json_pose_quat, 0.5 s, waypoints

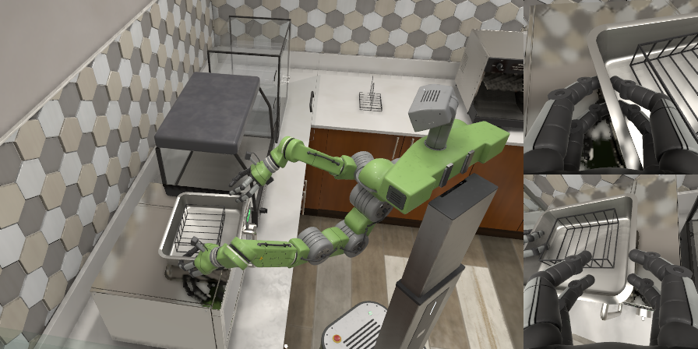R 424 531 1318, 28 76 -59, 82 -51 -26, 46, tips 18 -31 146, 18 31 147, -18 31 147, -18 -31 147. L 298 798 1250, 70 35 -62, 50 -87 7, 2, tips 19 5 144, 18 -13 147, -18 0 143, -18 13 146. Camera -510 1090 2323, 62 -45 -65, -59 -81 0
{"right": {"position": [0.424, 0.531, 1.318], "rotation": [0.315, -0.805, -0.383, -0.324], "gripper": 0.046, "thumb": [0.018, -0.031, 0.146], "index": [0.018, 0.031, 0.147], "middle": [-0.018, 0.031, 0.147], "ring": [-0.018, -0.031, 0.147]}, "left": {"position": [0.298, 0.798, 1.250], "rotation": [0.082, -0.867, -0.246, -0.426], "gripper": 0.002, "thumb": [0.019, 0.005, 0.144], "index": [0.018, -0.013, 0.147], "middle": [-0.018, 0.000, 0.143], "ring": [-0.018, 0.013, 0.146]}}

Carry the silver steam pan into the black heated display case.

{"right": {"position": [0.390, 0.533, 1.317], "rotation": [0.309, -0.812, -0.371, -0.327], "middle": [-0.018, 0.030, 0.147]}, "left": {"position": [0.275, 0.805, 1.252], "rotation": [0.050, -0.882, -0.172, -0.435], "gripper": 0.000, "thumb": [0.019, -0.017, 0.130], "index": [0.018, 0.030, 0.118], "middle": [-0.018, 0.029, 0.121], "ring": [-0.018, -0.026, 0.120]}}
